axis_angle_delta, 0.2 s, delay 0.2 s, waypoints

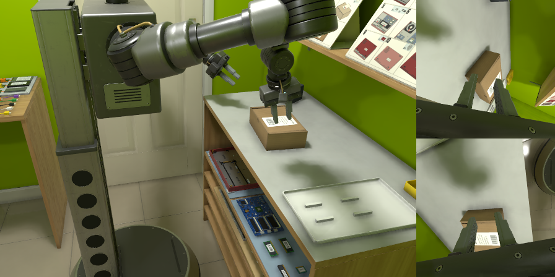R 502 -190 177, 27 14 -95, -96 11 -26, 32. L 506 250 146, 62 -57 -54, 35 -42 84, 30. Base. Camera 15 -1040 633, 25 84 -49, 96 -27 1

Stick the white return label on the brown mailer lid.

done
